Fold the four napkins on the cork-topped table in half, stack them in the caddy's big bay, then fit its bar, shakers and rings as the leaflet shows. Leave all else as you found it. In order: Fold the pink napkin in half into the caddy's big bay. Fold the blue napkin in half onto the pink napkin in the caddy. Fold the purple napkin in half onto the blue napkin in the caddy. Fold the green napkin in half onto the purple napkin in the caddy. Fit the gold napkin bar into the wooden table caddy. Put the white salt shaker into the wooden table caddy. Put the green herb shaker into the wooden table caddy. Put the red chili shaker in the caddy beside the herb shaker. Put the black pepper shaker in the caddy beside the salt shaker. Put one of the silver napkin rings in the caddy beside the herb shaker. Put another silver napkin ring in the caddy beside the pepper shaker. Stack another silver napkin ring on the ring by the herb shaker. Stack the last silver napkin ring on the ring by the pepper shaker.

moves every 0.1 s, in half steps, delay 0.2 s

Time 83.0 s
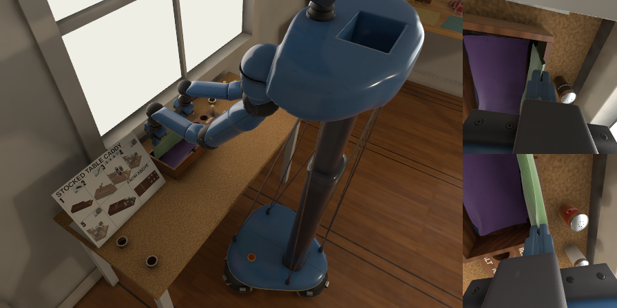C547 R436793576484598511418481554002e521719550 L408793533484598511418481554002e480726478

R520512487499500497500 L520512487
R520516487497500497500 L520516487498500499500
R521518485 L520518487499500497500
R521518485499500497500 L520518487499500497500
R520518487499500497500 L519518486499500497500
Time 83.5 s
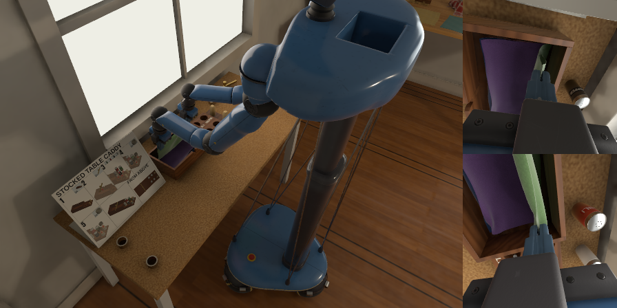C547 R442796572487599509418484554002e526723549 L414796530486599509417484554002e484729475

R520520489 L520520487497500497500
R520520489499500497500 L521520485
R520518487497500497500 L520518487498500499500
R520520487 L518518488499500497500
R517518490498500499500 L518518488499500497500
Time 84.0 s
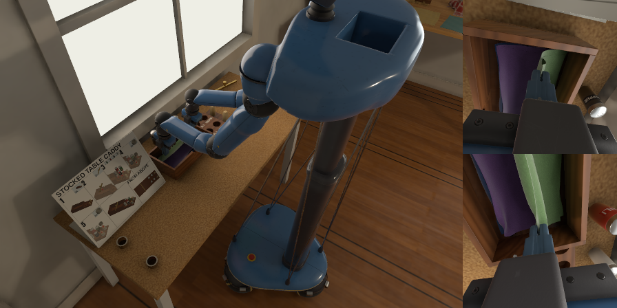C547 R447802569489599508417487554002e530727547 L420802526489599507417487554002e488732472

R517516490499500497500 L516518487499500497500
R517518490 L515518489
R517518490499500497500 L517518490499500497500
R517516490 L517516490
R517518490499500497500 L515516489498500499500
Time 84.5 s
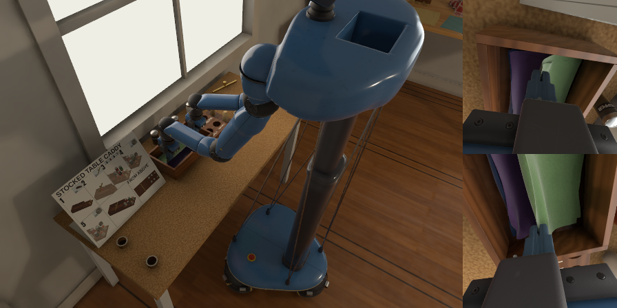C547 R453808565491599506417490555002e534729545 L425808522491599506417489554002e491734469

R517518490 L517518490496500499500
R515516489499500497500 L517518490
R514516491 L515516489499500497500
R514514491498500499500 L513514490
R512510492 L509510493
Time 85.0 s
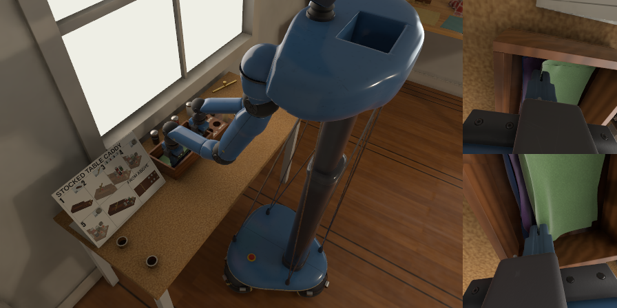C547 R457812562494600505417492555002e536731544 L429812520493600504417492555002e494735468

R509506495 L509506495
hold
R500502500
L500500500
hold
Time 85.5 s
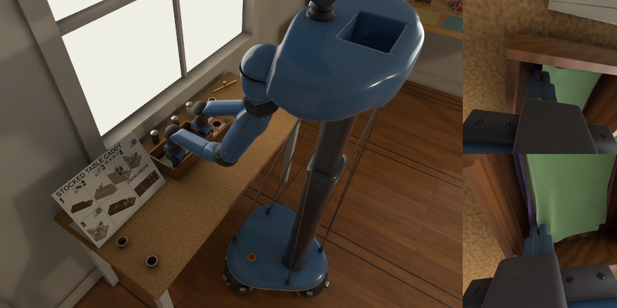C547 R460815561494600504417493555002e538732544 L432815518494600504417493555002e495736466

R500498500
hold
R502498501501500498515 L500500500500500500515
hold
R500500500
